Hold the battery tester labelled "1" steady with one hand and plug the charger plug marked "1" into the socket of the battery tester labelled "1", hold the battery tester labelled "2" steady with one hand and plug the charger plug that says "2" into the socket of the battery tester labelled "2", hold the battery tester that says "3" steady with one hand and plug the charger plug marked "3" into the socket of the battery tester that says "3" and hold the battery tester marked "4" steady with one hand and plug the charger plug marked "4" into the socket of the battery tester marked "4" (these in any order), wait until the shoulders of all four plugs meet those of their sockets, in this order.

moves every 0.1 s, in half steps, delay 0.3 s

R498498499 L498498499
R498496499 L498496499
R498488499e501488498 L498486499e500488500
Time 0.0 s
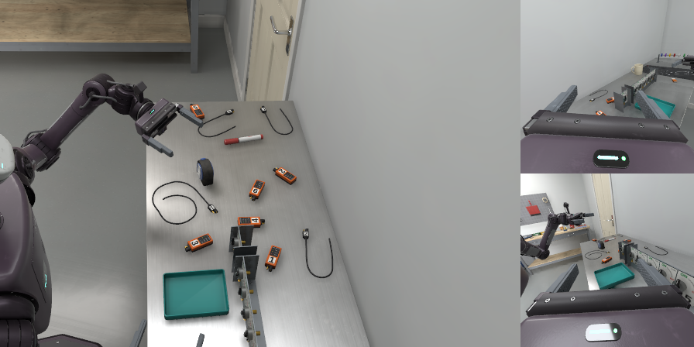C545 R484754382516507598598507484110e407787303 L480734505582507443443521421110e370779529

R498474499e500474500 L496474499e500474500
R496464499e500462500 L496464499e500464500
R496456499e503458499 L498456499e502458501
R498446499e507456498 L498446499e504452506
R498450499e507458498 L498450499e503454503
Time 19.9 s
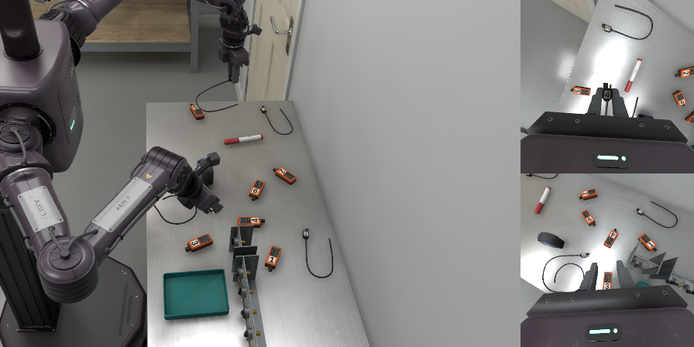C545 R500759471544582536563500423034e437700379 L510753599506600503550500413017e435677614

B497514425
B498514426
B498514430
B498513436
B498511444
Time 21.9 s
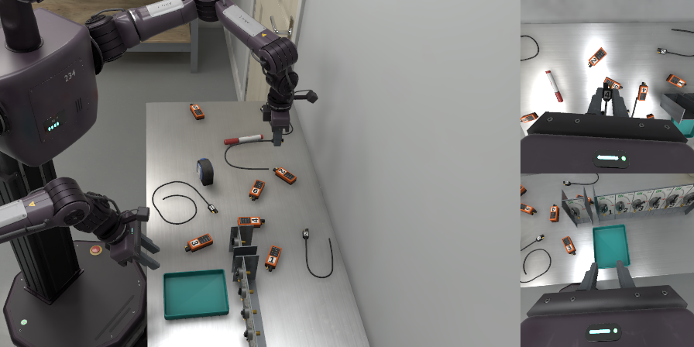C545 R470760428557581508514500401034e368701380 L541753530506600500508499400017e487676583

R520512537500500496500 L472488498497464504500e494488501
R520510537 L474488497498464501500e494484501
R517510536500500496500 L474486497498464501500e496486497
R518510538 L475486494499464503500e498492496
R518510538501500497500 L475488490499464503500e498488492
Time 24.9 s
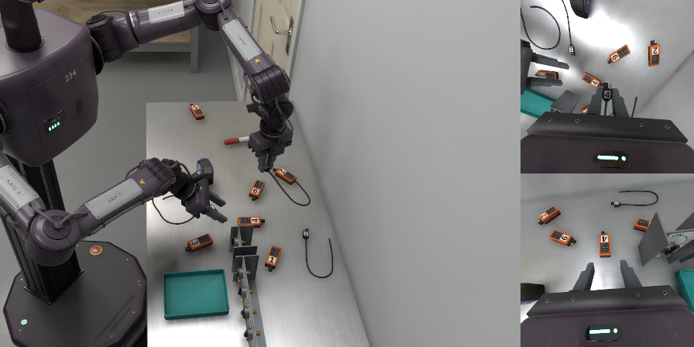C545 R508784486570571509513500401048e420722412 L534758506497600499582503557017e491671565

R507506501 L505518487500464500500
L506518488502464499500
R497498499 L506518488503464501500
L504520489501464502500
L504520489501464502500
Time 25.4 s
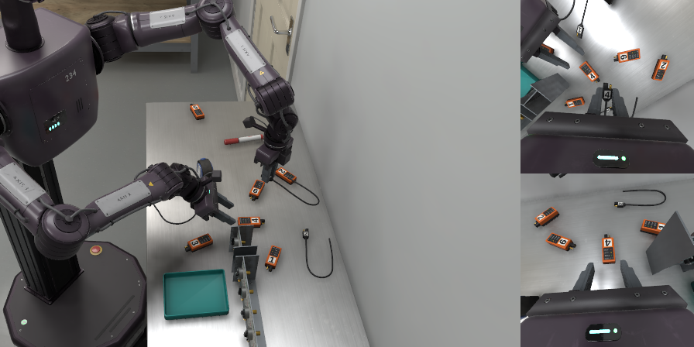C545 R514789489571570509513500401048e423723417 L536764503496600499557503582017e492674559

L504520489501464502500
L504520489503464501500
L504518489503464501500
L504520489503464501500
L505520491503464501500
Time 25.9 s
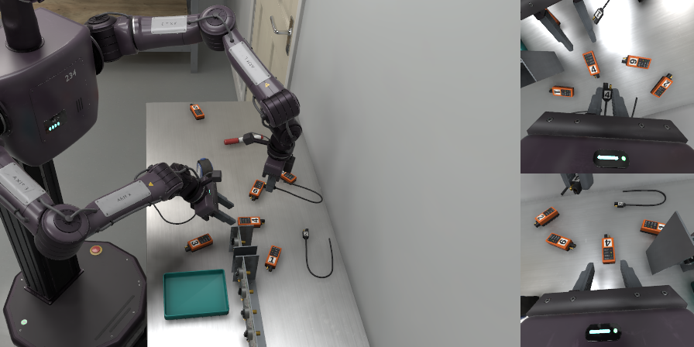C545 R514789489571570509513500401048e423723417 L538770500494600499525502597017e494679554

L505520491500468500500
L503520492500472500500e500518473
L503520492500484500500e499514470
L505520491
L505520491
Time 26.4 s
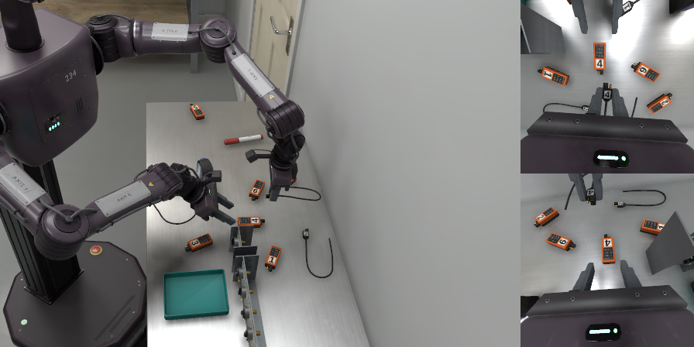C545 R514789489571570509513500401048e423723417 L541776497493600499492501600017e495685549

L505520491
L503522492
L503520492
L502520495
L502520495
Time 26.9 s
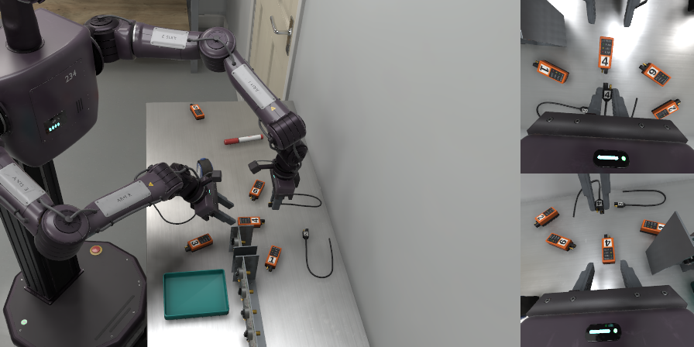C545 R514789489571570509513500401048e423723417 L543782495493600499488500599017e495689544

L501516493
L500512496
L498506496
hold
hold
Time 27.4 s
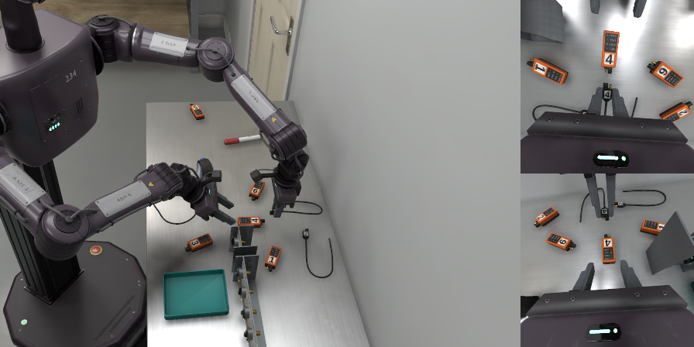C545 R514789489571570509513500401048e423723417 L545788493493600499488500599017e494693539

hold
hold
hold
R496498497
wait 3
R511512499500502500500 L495514503503500501500
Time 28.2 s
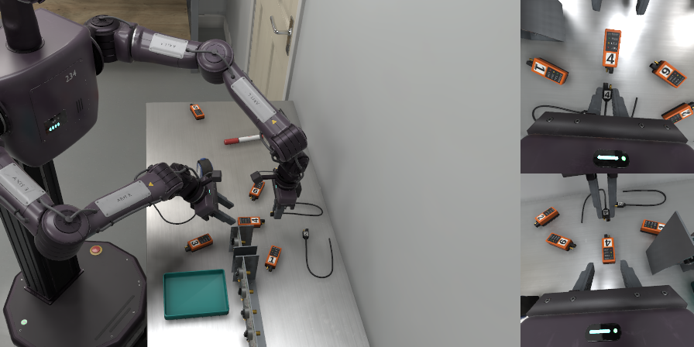C545 R514789489571570509513500401048e423723417 L545788492493600499488501599017e494694538

R524524499499504498500 L494528501
R527526500 L493534499
R525522501502502499500 L492528502
R517518503 L487524502
R512512501 L487518500
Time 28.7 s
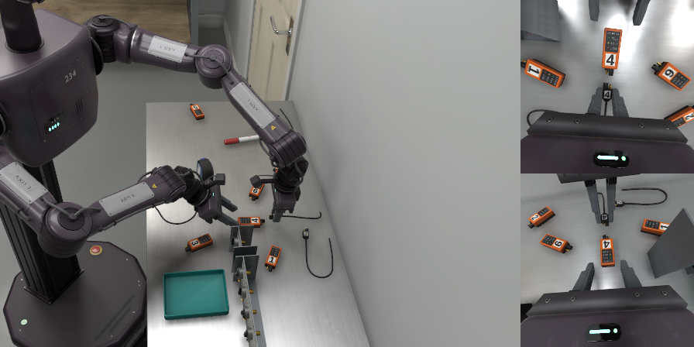C545 R517792488572569508511500401048e424724419 L545793492492600500488499599017e493696536

R504506500
L494500501
hold
R497498499500500500460
R497498499500500500460
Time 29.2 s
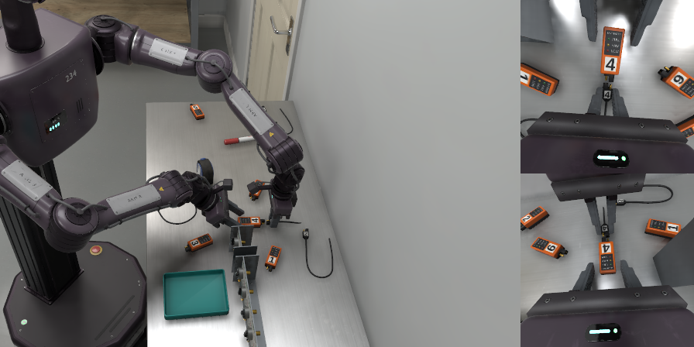C545 R522796489572569508511500401048e426725423 L543798492493600500488499599017e493700536

R497496499500500500460
hold
R497498499
R497498499500500500463
hold
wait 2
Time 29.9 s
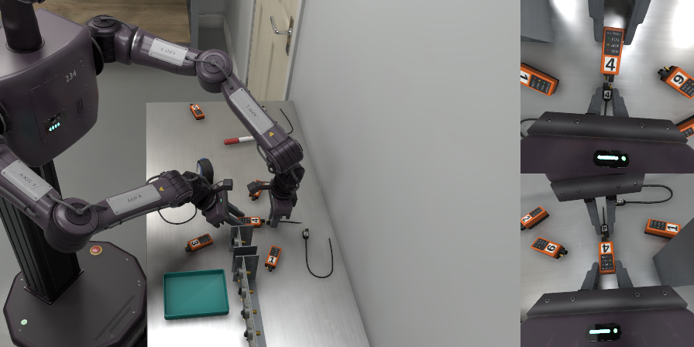C545 R522796489572569508511500401029e426725423 L543798492493600500488499599017e493700536

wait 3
L493498499501502497500
L492498497502502495500
L490498498
L488496499
L487496500
R500500500 L485498501
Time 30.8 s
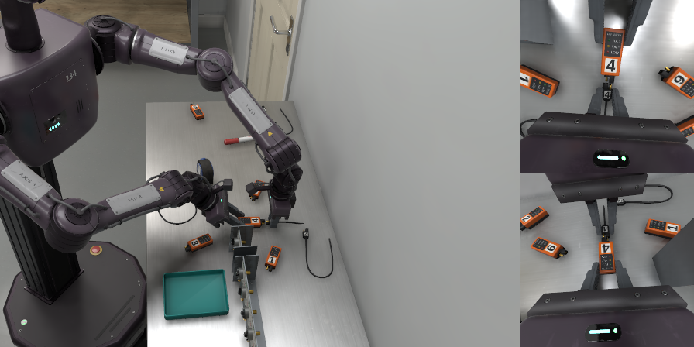C545 R522796489572569508511500401029e426725423 L543798492495600501489499599017e493699537

R503500501 L481500498
R504498500 L479498497
L479498497499500503500
hold
hold
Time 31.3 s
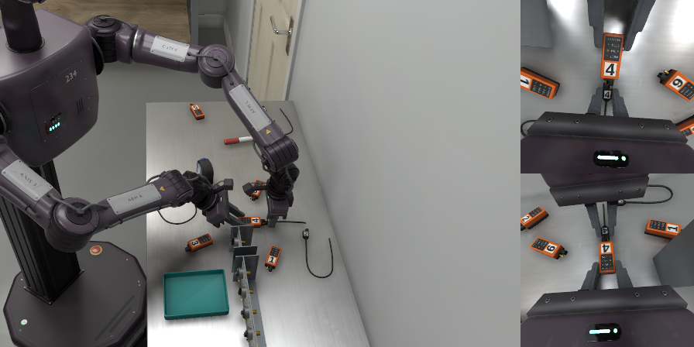C545 R522796489571570508511500401029e426725424 L542798492497600501489499599017e494699539

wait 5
L471500496500496509500
L466500494499492512500
L463500493499492512500
R504498500501500497500 L463500493
L463500491500508509500
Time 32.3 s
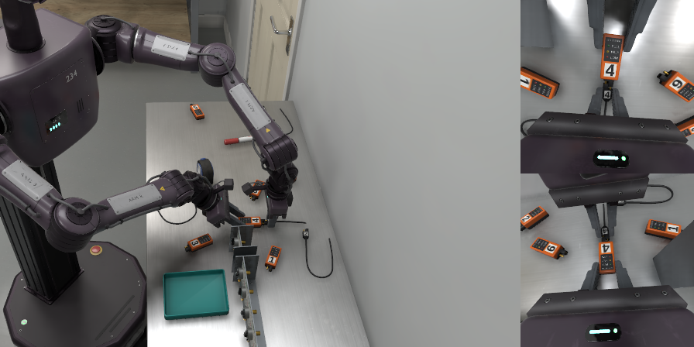C545 R522796489571570508511500401029e426725423 L541798492497600500487499599017e494698541

L464500491500516509500
L467500491500516509500
L470500492499510507500
L472500493499500507500
L473500495499492507500
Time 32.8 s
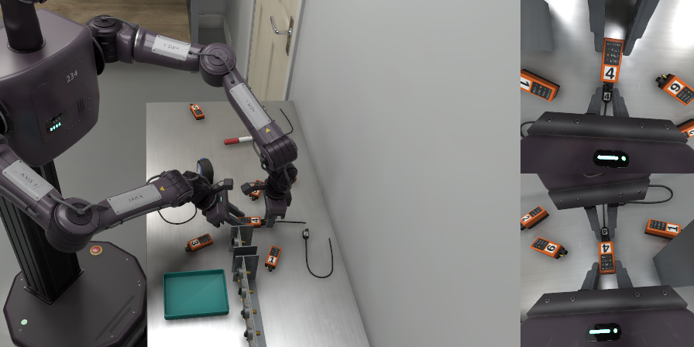C545 R522796489572569508510500401029e426725423 L540798492495600501490499599018e494698540

R503498501 L474500497
L474502497
R504498500 L473502495499500507500
hold
hold
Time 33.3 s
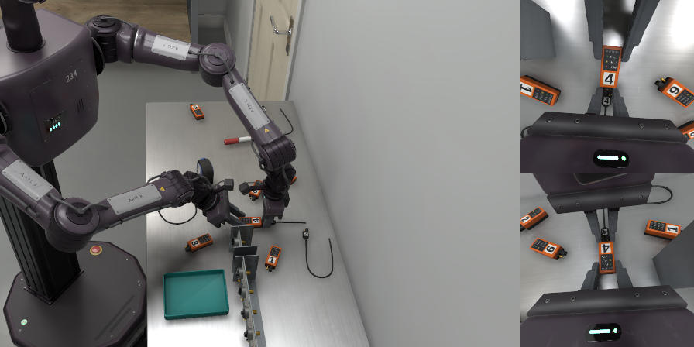C545 R522796489572569508511500401029e426725424 L538798492494600500489499599017e494698541

hold
R503498501 L473500495500500504500
R500498500 L476500496
R497498499 L483500497499502503500
R496498500 L490500498500502500500
R493498499500500500500 L495500498
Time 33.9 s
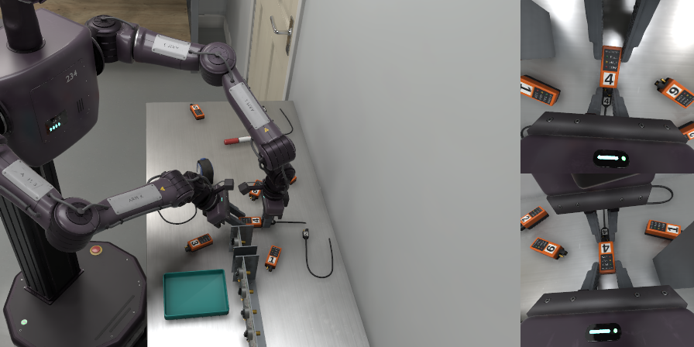C545 R522796489571569508511500401029e426725423 L538798492495600500488499599017e494698542

L497500499500500500500
hold
hold
L494498501
L491500500500500500500
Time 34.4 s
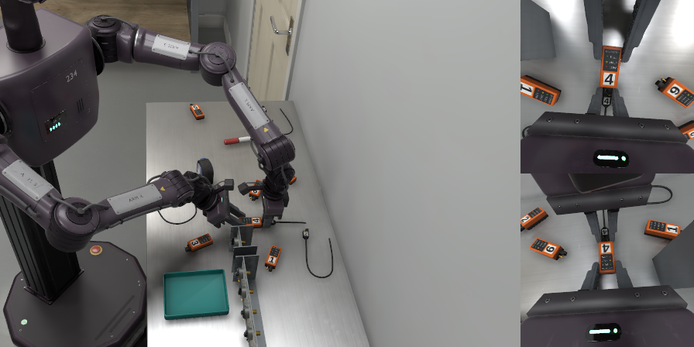C545 R522796489572570507510500401029e426725424 L538798491495600500489499599017e494698542

R492498502 L489500501
L491500500501500502500
hold
hold
hold
hold
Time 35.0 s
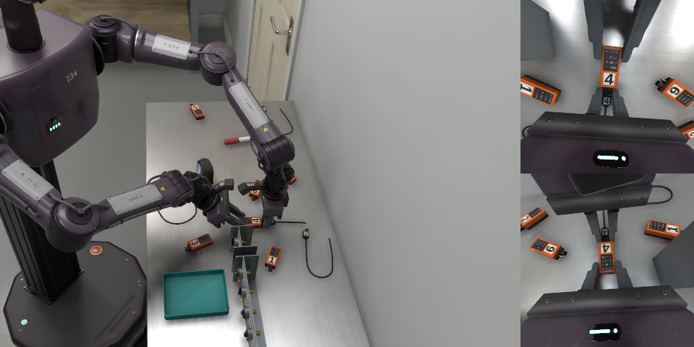C545 R522796489571570507510500401029e426725424 L538798491495600500488499599017e494698542

L491498500500500500514
L491498500500500500509
hold
hold
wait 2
L498498501
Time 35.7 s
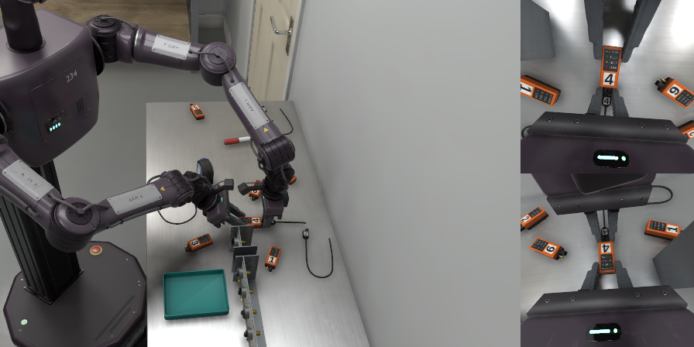C545 R522796489572569508511500401029e426725424 L538798492496600501488499599017e494698542

L510498502498500501500
L521498503
L526498503499502503500
L527498505
L524496504
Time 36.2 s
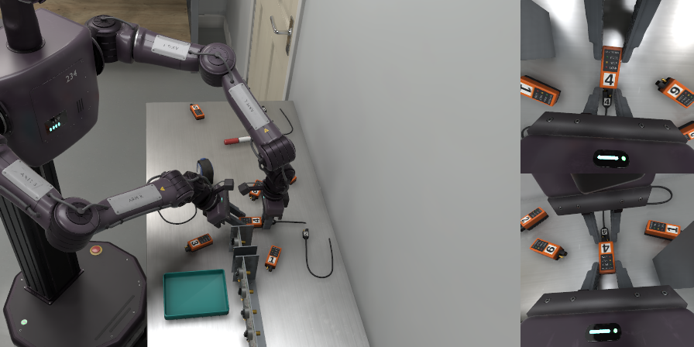C545 R522796489572569508510500401029e426725424 L539798492495600500489499599026e494699541

L520496504500500500500
L508496503
hold
hold
L491498504500500500481
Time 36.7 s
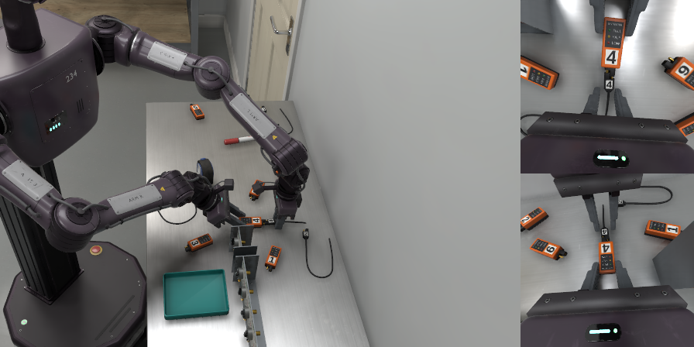C545 R522796489572569508510500401029e426725424 L547798492493600499489500599026e491703530

hold
hold
hold
hold
hold
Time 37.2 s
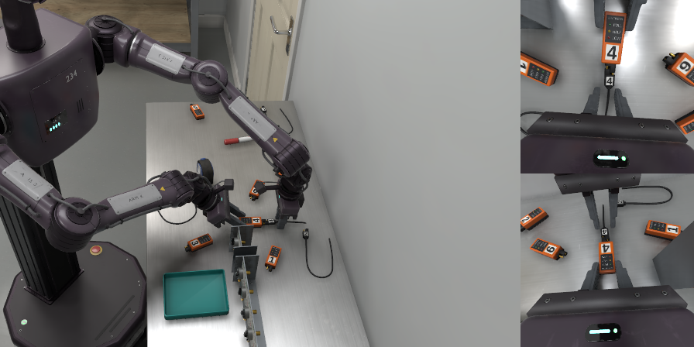C545 R522796489572569508510500401029e426725424 L548798492493600499490500599026e491703529

L489496501
R496500502 L485496501
R501500502 L482496500
R503498501 L478498500499500503500
R507498501 L473498500498500505500
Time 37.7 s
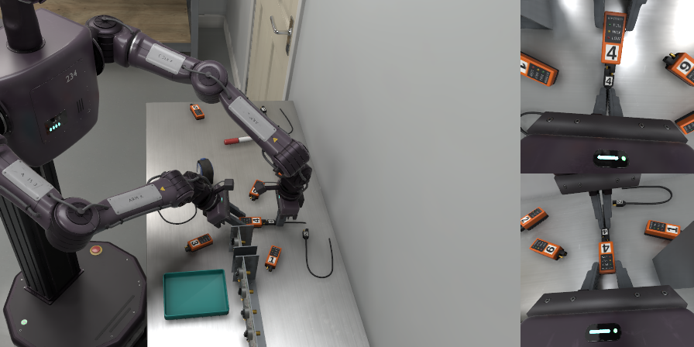C545 R522796489572569507510500401029e426725424 L548798492493600499490500599004e491703529

R511498499 L470498499499500507500
R513500500 L465500497
R520500499 L460500495500502509500
R521498499 L455500495499502512500
hold
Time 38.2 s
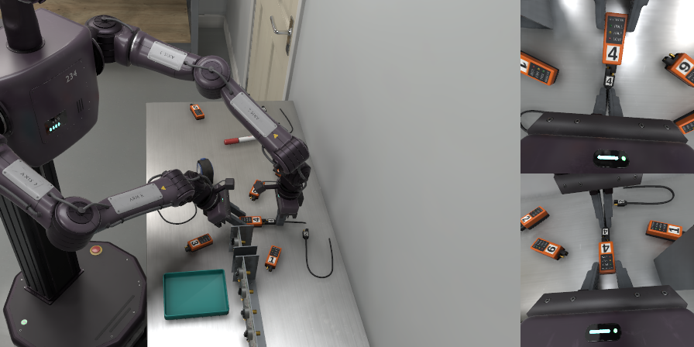C545 R523796489571570508511500401029e427725424 L548798493494600499489501599004e492702532

R519498498 L459502493
R509498496 L468502493501500511500
R497498495502502495500 L478502495502500508500
R491498495 L486500498500502504500
R488498497 L492498502499502503522
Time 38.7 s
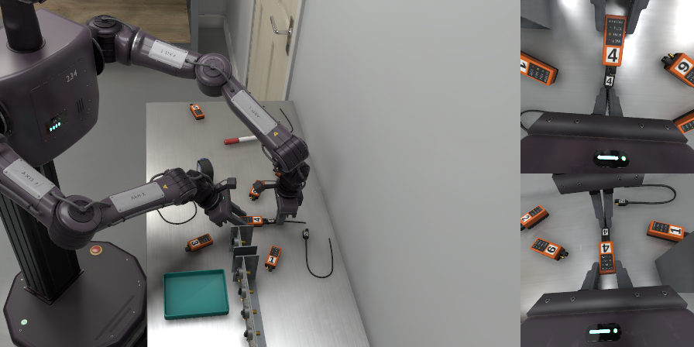C545 R523796490570571508511500401029e427725425 L548798493495600499489501599004e492702534

R487500500
hold
hold
hold
hold
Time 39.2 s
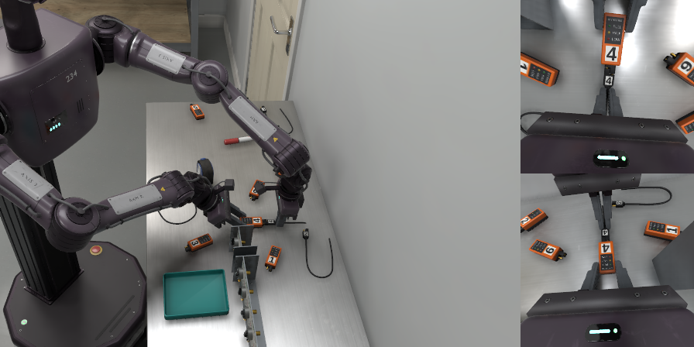C545 R523796489572569507510500401029e426725424 L548798492493600499490500599010e491704529

hold
hold
hold
L493498503
L493500503501500497481
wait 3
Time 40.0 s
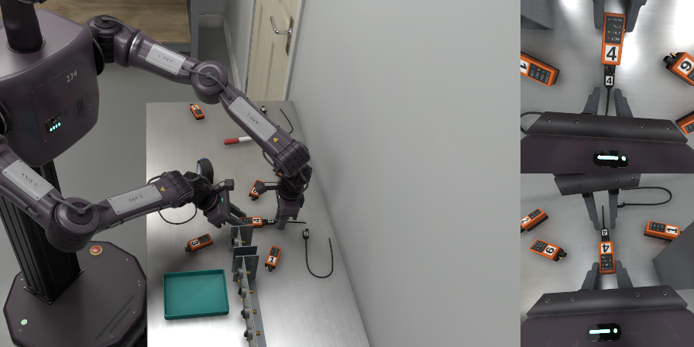C545 R523796489572569507510500401029e426725424 L548799492493600499490500599026e490704528

hold
hold
hold
hold
L490498503
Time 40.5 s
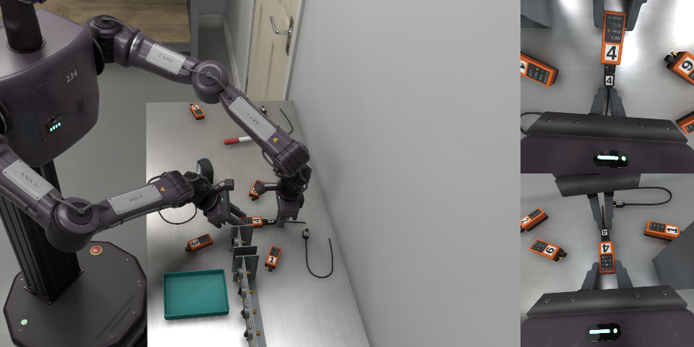C545 R523796489572569507510500400029e426725424 L548799492493600500490500599005e491704529

R490500503 L485498501501498502500
R492500502 L480498501500498504500
R495500503 L476498501
R496500502 L472498498500500504500
R498498501 L469498495e496500491
R502498499502500499500 L465498492499500507500
L463498498
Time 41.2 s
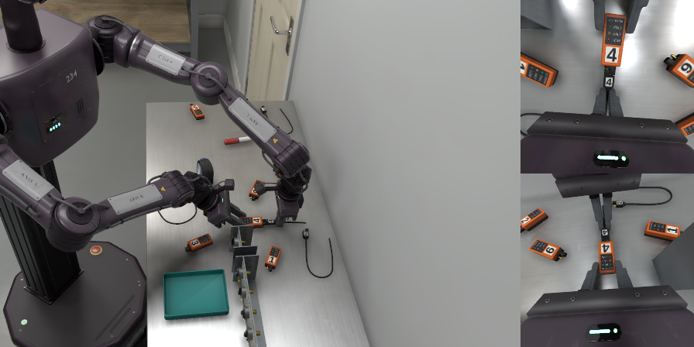C545 R523796489572569508510500401029e427725424 L548799492493600499489500599005e491704529

R504498500 L461500501500502509500
L461500497
R507498497 L459498489
L456498492499500512500
R510498497 L454498498
